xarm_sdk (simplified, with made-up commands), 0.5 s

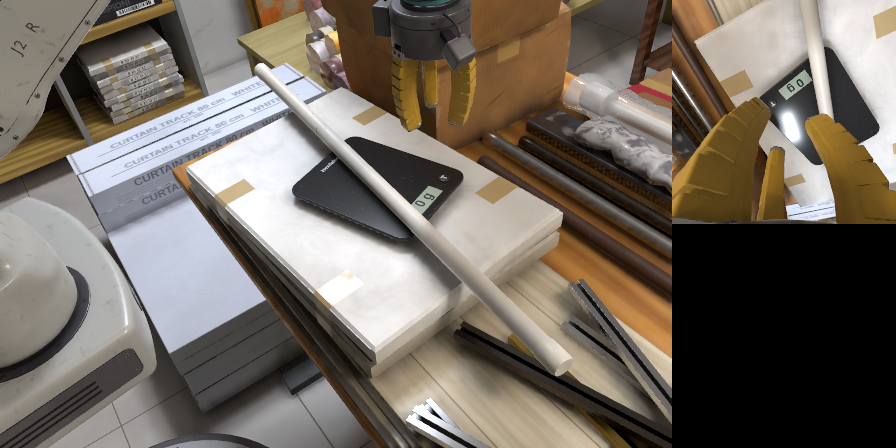R 568 -109 242, 1 0 -100, -98 22 -1, 41. Camera 104 -540 664, 41 61 -68, 75 -65 -13
arm.set_servo_cartesian([567.6, -108.7, 242.4, -179.6, 0.0, -102.4])
arm.set_gripper_position(343)

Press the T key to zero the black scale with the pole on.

arm.set_servo_cartesian([559.7, -111.4, 256.3, -179.8, 0.0, -102.4])
arm.set_gripper_position(677)
